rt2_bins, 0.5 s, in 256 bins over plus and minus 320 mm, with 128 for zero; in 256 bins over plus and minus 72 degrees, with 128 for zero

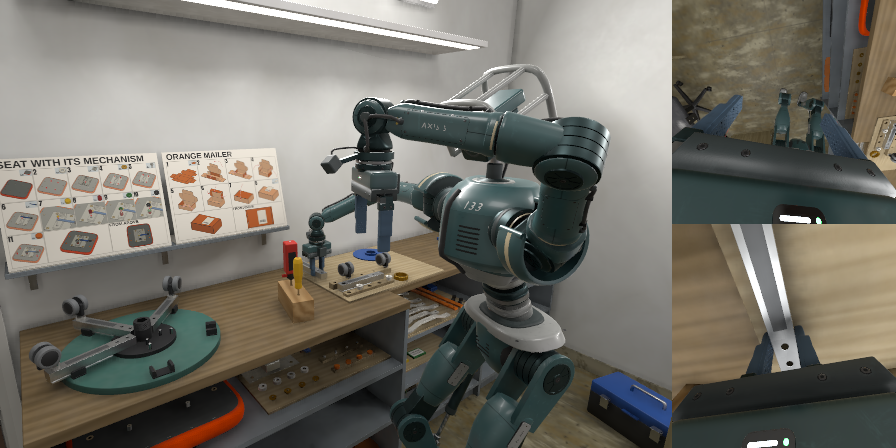R 347 -620 810, -1 0 -100, -92 -38 1, 30. L 431 213 1202, 0 0 -100, 0 -100 0, 110. Base. Camera 682 889 1408, -25 -93 -25, -97 26 1

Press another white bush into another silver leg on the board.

0 128 128 127 128 128 128 156 128 128 128 128 128 128 0 128 128 128
